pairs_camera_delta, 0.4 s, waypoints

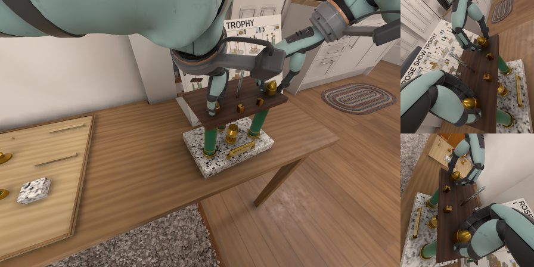R 161 -105 334, 1 67 74, -97 -17 17, 20, tips 12 23 104, 20 56 105, 5 55 105. L 28 -55 289, 0 68 74, -33 69 -64, 20, tips 14 -23 104, 20 -54 105, 5 -56 104. Base. Head 0 21. Camera 369, 0 -67 -74

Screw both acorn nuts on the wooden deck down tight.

R: position x=+0 y=+0 z=+0 rotation rx=+0.2 ry=+29.9 rz=+32.5 grip=-18 thumb thumb_x=+3 thumb_y=+26 thumb_z=-10 index index_x=-2 index_y=-13 index_z=-4 middle middle_x=+0 middle_y=-12 middle_z=-5 | L: position x=-1 y=+0 z=+0 rotation rx=+0.0 ry=+25.0 rz=+27.1 grip=-18 thumb thumb_x=+2 thumb_y=-28 thumb_z=-12 index index_x=-2 index_y=+12 index_z=-4 middle middle_x=-1 middle_y=+12 middle_z=-6 | base forward=+0 left=+0 turn_left=+0.0
